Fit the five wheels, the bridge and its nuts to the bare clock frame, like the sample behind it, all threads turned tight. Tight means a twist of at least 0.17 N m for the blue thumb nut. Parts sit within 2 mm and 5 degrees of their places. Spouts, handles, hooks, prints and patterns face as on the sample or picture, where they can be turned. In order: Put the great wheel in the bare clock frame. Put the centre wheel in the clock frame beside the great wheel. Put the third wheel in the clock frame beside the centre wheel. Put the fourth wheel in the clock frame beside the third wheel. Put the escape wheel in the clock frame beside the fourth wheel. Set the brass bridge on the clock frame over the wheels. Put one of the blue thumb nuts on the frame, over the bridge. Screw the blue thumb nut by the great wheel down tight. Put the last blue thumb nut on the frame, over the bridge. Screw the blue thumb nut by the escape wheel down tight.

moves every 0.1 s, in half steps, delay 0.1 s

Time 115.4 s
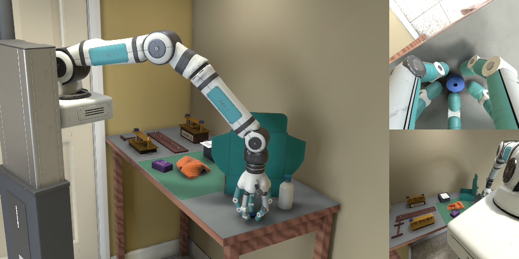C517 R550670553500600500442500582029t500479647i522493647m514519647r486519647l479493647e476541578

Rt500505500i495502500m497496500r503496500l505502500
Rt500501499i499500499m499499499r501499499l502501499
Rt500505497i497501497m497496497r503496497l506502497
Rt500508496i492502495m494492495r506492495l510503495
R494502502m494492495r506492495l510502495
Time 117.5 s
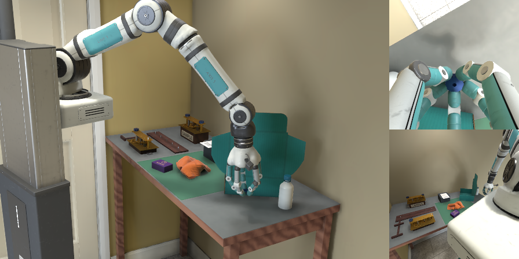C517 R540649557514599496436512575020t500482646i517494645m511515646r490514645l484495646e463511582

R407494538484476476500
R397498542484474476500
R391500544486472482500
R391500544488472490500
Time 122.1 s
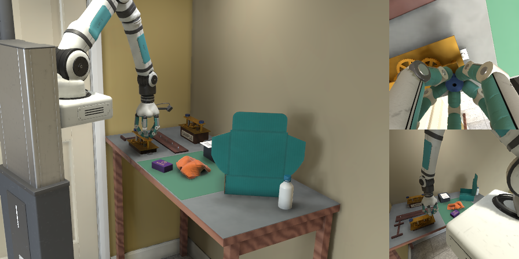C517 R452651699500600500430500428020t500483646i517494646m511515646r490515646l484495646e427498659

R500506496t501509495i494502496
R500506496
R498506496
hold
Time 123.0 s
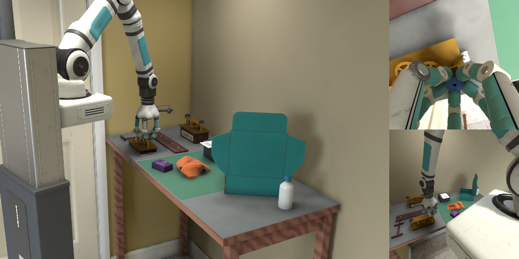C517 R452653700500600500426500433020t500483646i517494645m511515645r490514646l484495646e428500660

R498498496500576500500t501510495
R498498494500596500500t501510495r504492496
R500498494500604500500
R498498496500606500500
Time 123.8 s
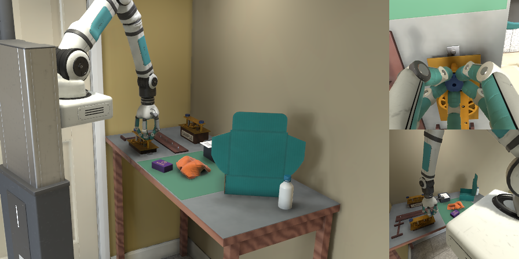C517 R452653699500600500424500566020t500483646i517495645m511515646r489514646l484495646e428500660

R498498496500606500500
R498498496500606500500
R498498496500606500500
R498498496500606500500
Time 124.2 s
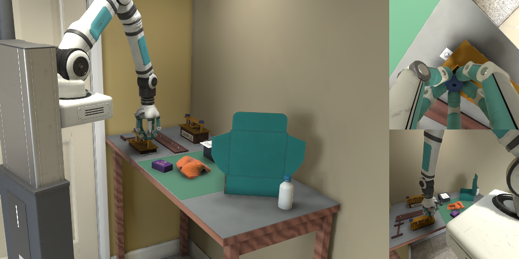C517 R452653699501600500494500600020t500483646i516495645m510515646r489514646l484495646e428500660

R498498496500606500500
R500498496500606500500
R500498496500606500500
R500498498502606500500
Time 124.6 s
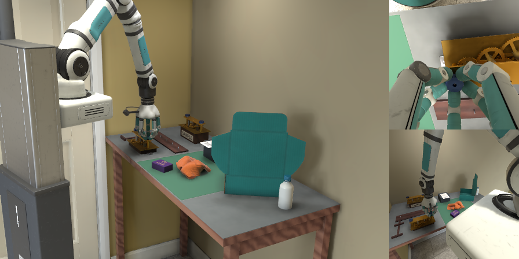C517 R452653699500600499567500574020t500483646i517495646m511515646r490515646l484495646e428500660

R500498498502606500500t501510495m494489494
R500498496500606500500
R500498496500606500500
R500498498500606500500
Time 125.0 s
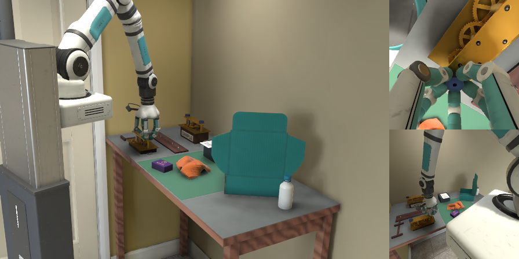C517 R452653699500600499600500504020t500483646i517495646m511515646r490515646l484495646e428500660

R500498496500606500500
R500498496502606500500
R500498496502604500500
R500498496500604500500
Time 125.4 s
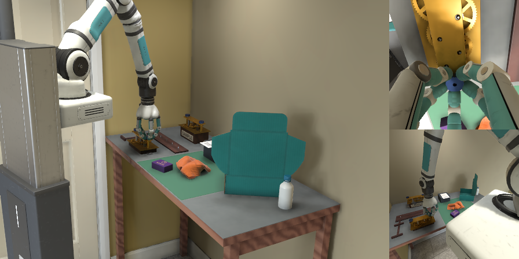C517 R452653699500600500573500432019t500483646i517495646m511515646r490514646l484495646e428500660

R500498496500606500500t501510495m494490494l508504496
R500498496500606500500
R500496496500606500500
R500498496500590500500
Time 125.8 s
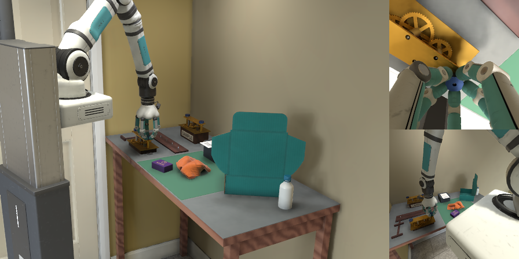C517 R452653699500600500502500400019t500482646i517494646m511515646r490514646l484495646e428500660

R500498496500570500500
R500496496500542500500
R500498496500516500500
hold
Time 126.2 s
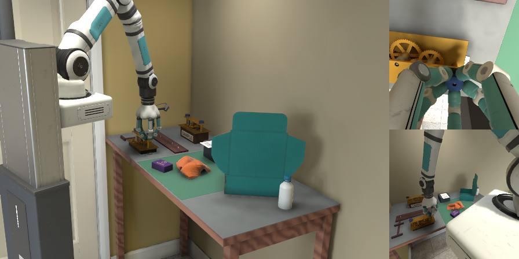C517 R452653699500600500468500405019t500483646i517494646m511514646r490514646l484495646e428500660

hold
Rt501507496i495502497m496494496r502495497l506502497
R500496496t500502499i499500499m499498499r501499499l501500499
R500496496500496500500t500499500i501500500m500501500r500501500l499500500
R500496496500492500500m500501500
R500496496500476500500t500499500i501500500m501501500r499501500l499500500
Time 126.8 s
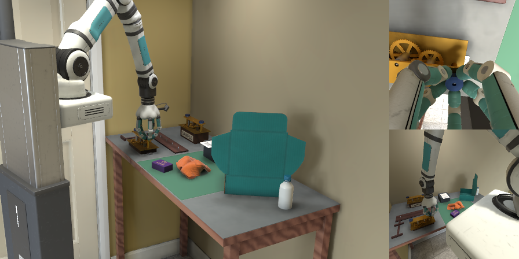C517 R452653699500600500471500404023t500481647i518494646m511516646r489516646l482494646e428499660

R500498496500452500500i501500500
R500498496500426500500t500497500i503499500m503503500r498503500l497499500
R500498498500406500500t500496499i503499500m502502500l497499499
R500498498500396500500t500497499
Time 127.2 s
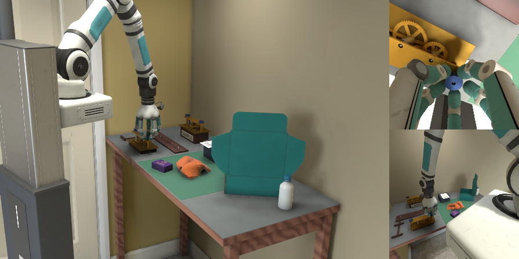C517 R452653699500600500522500402028t500478647i520493646m513518646r488517646l480493646e428499660

R500498498500394500500r499501500l498500500
R500498498500396500500t500499500m500501500r499501500
R500498498500396500500i501500501l499500501
R500498498500394500500r499501501
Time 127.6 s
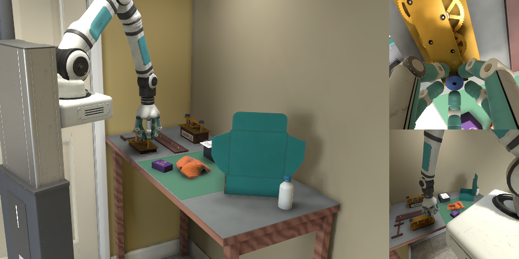C517 R452653699500600499585499447031t500476646i522493646m514518646r487519646l478493646e427499660

R500498498500394500500l499499500
R500498496500396502500i501500500
R500498496500396502500
R500498498500394500500
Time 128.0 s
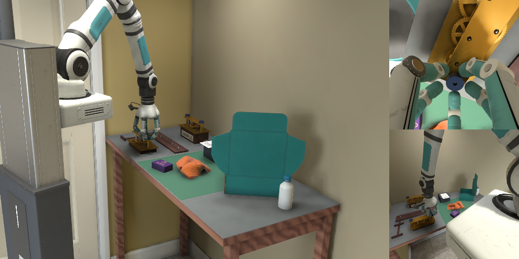C517 R452653699500600499597500523032t500476646i523493647m514519646r486520647l477492646e428499660

R500498498500394500500
R500498498500396500500
R500500498500396500500
R500500498500394500500
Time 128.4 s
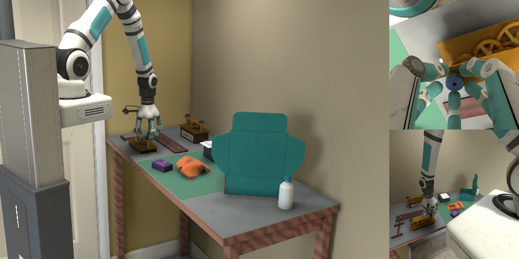C517 R452653699500600500552500585032t500476646i523493647m514519646r486520647l477492646e427499660

R500498496500394502500
R500498496500396502500
R500498498500396500500
R500498498500396500500
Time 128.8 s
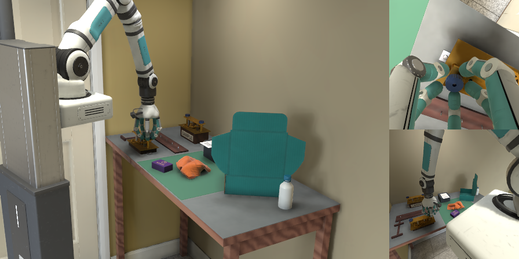C517 R452653699500600499476500597032t500476646i523493647m514519646r486520647l477492646e428500660

R500498498500394500500
R500498498500394500500
R500498498500396500500
R500498496500396500500
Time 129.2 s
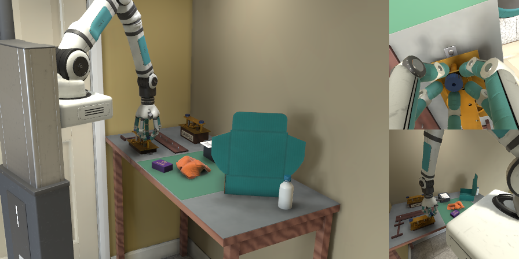C517 R452653699500600499414501551032t500476646i523493647m514519646r486520647l477492646e428500660

R500498496502394500500
R500498498500394500500
R500498498500396500500
R498498498500396502500
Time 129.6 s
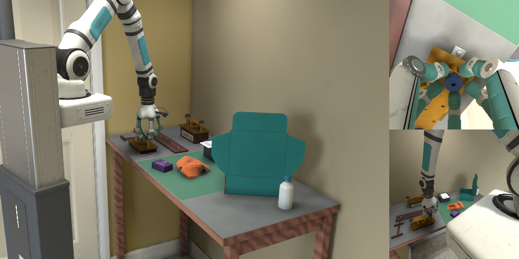C517 R452653699500600500403500475032t500476646i523493647m514519646r486520647l477492646e428500660

R500498496500410500500
R500498496500430500500
R500498498500458500500
R500498498
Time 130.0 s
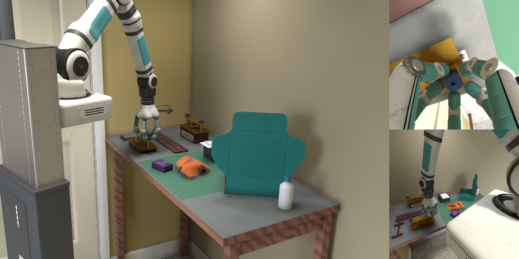C517 R452653699500600499429500429032t500476646i523493647m514519646r486520647l477492646e428499660

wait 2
Ri499500500r501499500
Rt500503501i496501500m498497501r503496500l503501501
R500500498t500504501i495501500r503495500l504502501
R500500498500506500500t500504500i495501500m497496500r503495499l505502500
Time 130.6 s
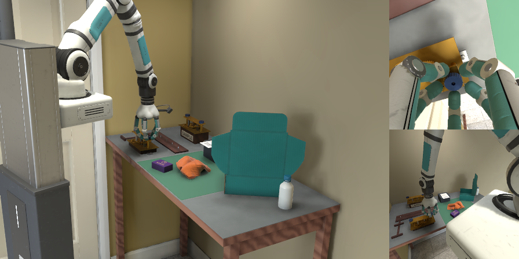C517 R452653699500600499430500429029t500477647i521493647m513518647r488518647l478493647e428500660

R500498498500526500500t500506500i495502500m496495500r503495500l506502500
R500498496502548500500t500505500i495502500m496495500r503495500l506502500
R500498496502574500500t500501500i499500500m498497500r500499500l501500500
R500498496500594500500t500503497i494502496m497495496r503495496l506501496
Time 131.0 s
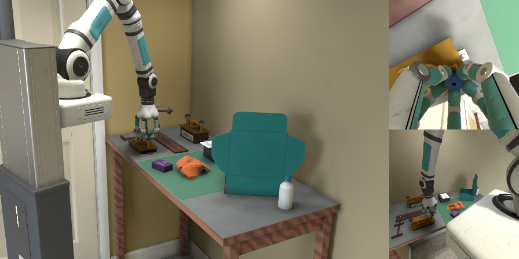C517 R452653699500600500414500449020t500481648i518494648m511514648r490514648l482495648e428499660

R500500498500604500500t500507495i490503494m494492493r506491493l511503493
R500500498500604500500t500510495i488504493m492490492r509489492l515504491
R500498496500604500500t500509496r508490493
R500496496500606500500t500508496l514503493
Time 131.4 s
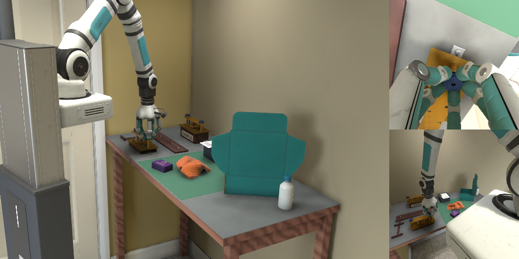C517 R452653699500600500403500523018t500482646i516495646m510513646r490513646l482495647e428500660

R500496496500606500500l513503493
R500496496500606500500
R500496496500606500500
R500496496500604500500
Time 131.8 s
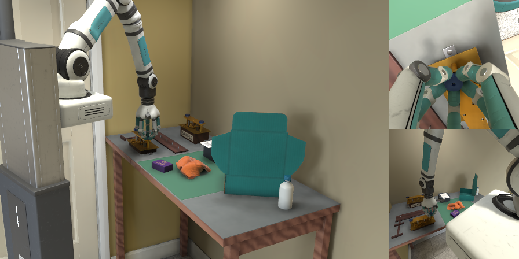C517 R452653699500600500449500586018t500482646i516495646m510513646r490514646l482495647e428500660

R500496496500604500500
R500496494500606500500
R500496494500606500500
R500496494500604500500
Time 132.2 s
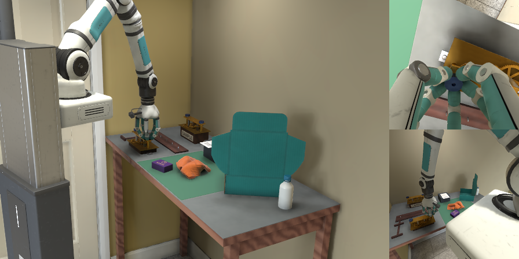C517 R452653699500600500525500597018t500482646i516495646m510514646r490514646l482495647e428500660

R498496494500604500500
R498496496500606500500i488502494m491491493r508489493
R498496496500606500500
R498496494500604500500
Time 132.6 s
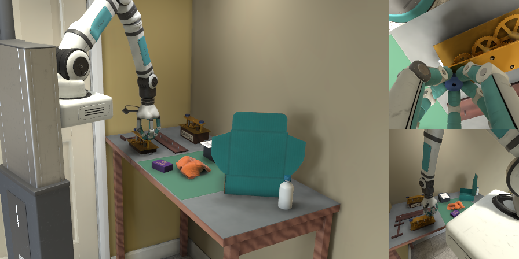C517 R452653700500600500586500550018t500482646i516495646m510514646r490514646l482495647e428500660

R498496494500604500500
R498496496500606500500
R498496496500606500500
R498496496500606500500
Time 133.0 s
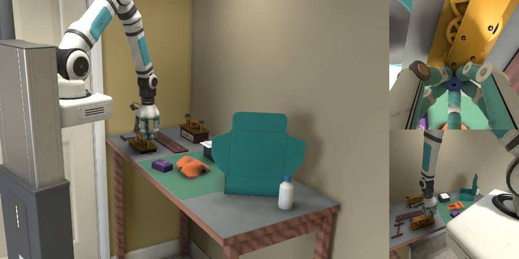C517 R452653699500600500597500474018t500482646i517495646m510514646r491514646l483495647e428500660

R498496496500604500500
R498496496500604500500
R498496496500606500500
R498496496500606500500
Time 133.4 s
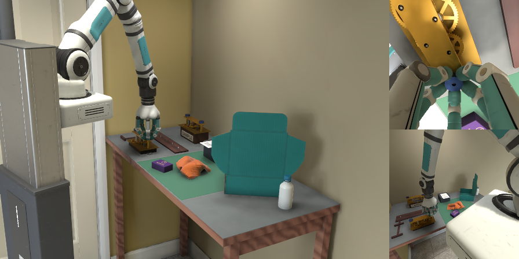C517 R452653699500600500550500413018t500482646i517495646m510514646r491514646l483495647e428500660

R498496496500604500500
R498496496500590500500
R498496498500570500500
R500496498500542500500i488502494m490492494r507490493l513502493
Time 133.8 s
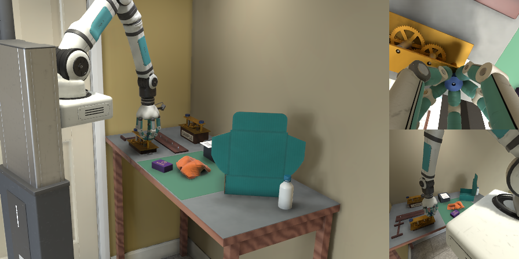C517 R452653699500600500481500402018t500482646i517495646m510514646r491513646l483495647e428500660

R500496498500516500500
hold
hold
hold
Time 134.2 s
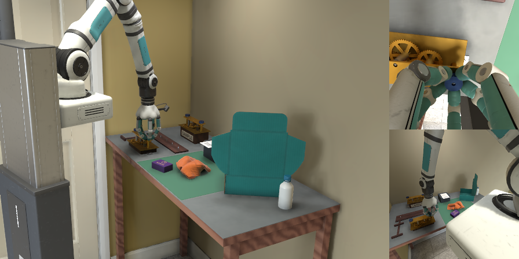C517 R452653699500600499469499405018t500482646i517495647m510514646r490513646l483494647e428500660

hold
R498494498
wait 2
Rt500505498i492501496m494494496r505493496l509502496
Rt500501499i498500499m499499499r501498499l502500499
R498494498500498500500t500499500i501500500m500501500r500501500l499500500
R498494498500494500500m500501500r500501500
R500494498502476500500t500499500r499501500l499500500
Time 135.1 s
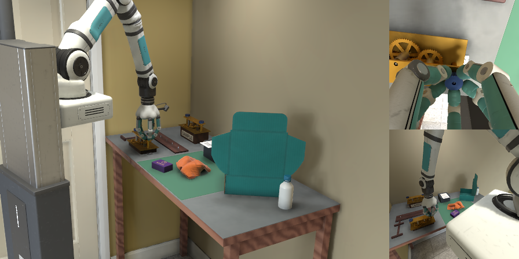C517 R452653699500600499471499404022t500480647i519494647m511515647r490514647l482494647e427499660

R500496498502452500500i500499500m500501500
R500498498500426500500t500496500i502498499m502503499r498503500l496499500
R500500498500406500500i503498499m503503499r498503499
R500500496500396500500t500498500m502502500l497499500
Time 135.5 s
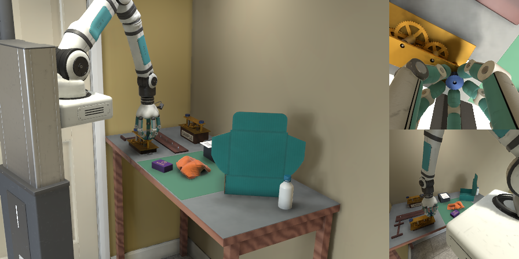C517 R452653699500600500522500402027t500477647i521493647m512518646r488516647l479494647e427499660

R500498496500394500500t500499500i503499500m502502500r498503500l498499500
R500498496500396500500
R500498498500396500500i501500500
R500498498500394500500
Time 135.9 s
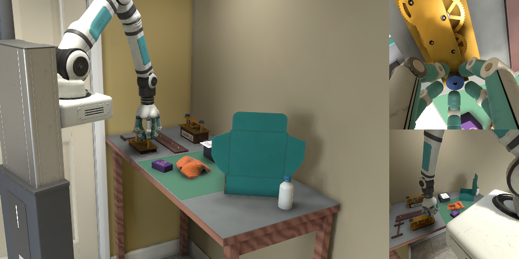C517 R452653699500600500585500447031t500476647i523492647m514519646r486519646l477493647e427499660

R500498498500394500500
R500498496500396502500
R500498496500396502500
R500498498500394500500
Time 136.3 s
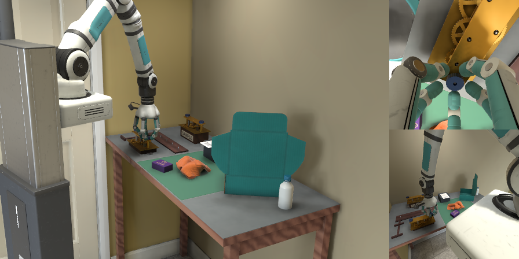C517 R452653699500600500597500523032t500476647i523492646m514519646r486519646l477493647e428499660

R500498498500394500500
R500498498500396500500
R500498498500396500500
R500498498500394500500
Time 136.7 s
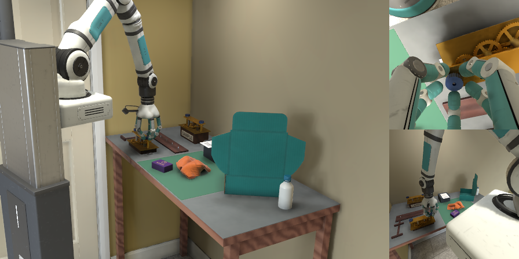C517 R452653699500600500552500585032t500476647i523493646m514519646r486519646l477493647e427499660

R500498496500394500500
R500498496500396500500
R500498498500396500500
R500498498500396500500
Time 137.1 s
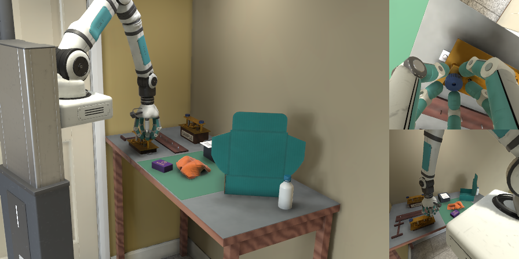C517 R452653699500600500476500597032t500476647i523493646m514519646r486519646l477493647e427499660

R500498498500394500500
R500498498500394500500
R500498498500396500500
R500498496500396500500
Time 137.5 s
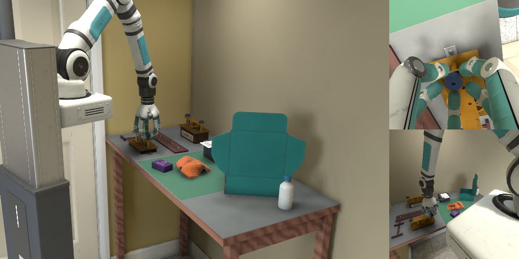C517 R452653699500600500414500551032t500476647i523493646m514519646r486519646l477493647e427499660

R500498496500394500500
R500498498500394500500
R500498498500396500500
R500498496500396500500
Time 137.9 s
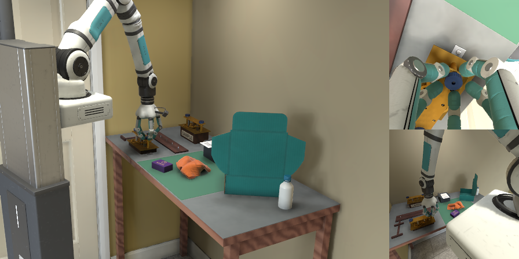C517 R452653699500600500403500475032t500476647i523493646m514519646r486519646l477493647e427499660

R500498496500410500500
R500498498500430500500
R500498498500458500500
hold
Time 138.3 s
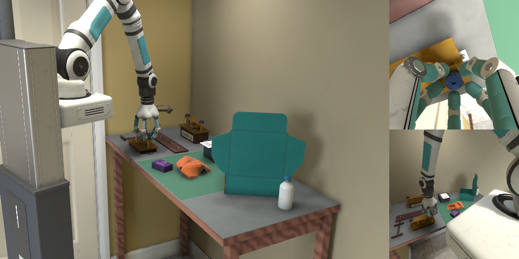C517 R452653699501600500429500429032t500476647i523493646m514519646r486519646l477493647e427499660

hold
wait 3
R500500496
hold
hold
